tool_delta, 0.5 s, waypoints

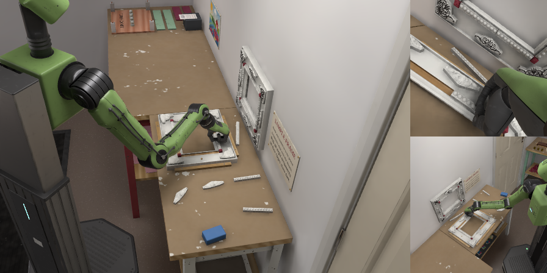R 96 1147 1335, -4 100 3, 97 3 25, 0, tips 17 40 105, 20 51 106, 6 43 69, -10 40 61. Base. Camera 1171, 2 64 77, 100 -3 0

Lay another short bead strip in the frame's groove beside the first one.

R475507455498501520511t500489502i498514501m500500505r500500505 B500500500
